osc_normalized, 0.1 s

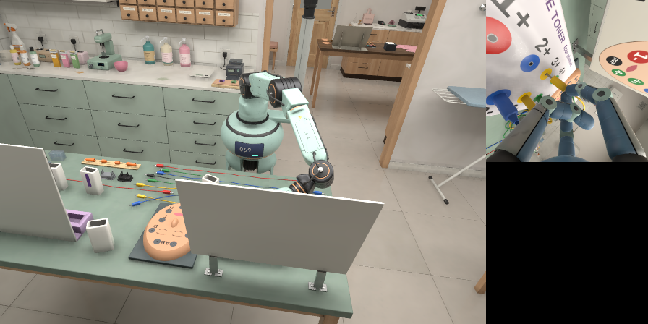R 701 76 101, 38 -74 -55, 27 -48 84, 12, tips 0 29 102, 7 2 142, -6 2 143. Base. Camera 1378 95 755, -84 -8 -54, -12 99 4

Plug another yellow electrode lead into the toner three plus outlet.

[-0.003, 0.009, -0.003, 0.000, 0.000, 0.000, 1.00, 0.000, 0.000, 0.000, 0.000, 0.000, 0.000, 0.000, 0.000, 0.000, 0.000, 0.000, 0.000]
